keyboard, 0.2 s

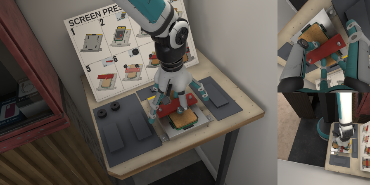R 26 526 452, 0 100 0, -35 0 94, 48, tips 0 -32 147, 91 -29 144, 18 26 146, -18 26 147, -90 -29 144. Camera 575, -12 71 69, 99 17 0

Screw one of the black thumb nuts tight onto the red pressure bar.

> r19 index 4 -1 -2 little -4 -2 -2
